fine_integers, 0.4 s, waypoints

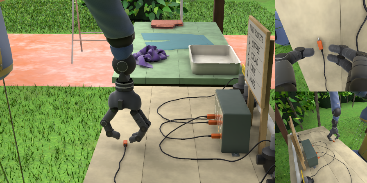R 653 14 29, 0 0 -100, 100 -2 0, 36, tips 0 -30 159, 15 29 160, -15 29 160. Camera 1083 -1346 664, -26 91 -31, 96 27 -1
65315,1368,2861,-22399,-22018,13,3602,0,-2981,15856,1517,2878,16014,-1517,2863,16001

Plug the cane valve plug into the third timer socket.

65091,1315,120,-22403,-22016,17,2270,0,-2434,15857,1517,1897,16011,-1517,1880,15999
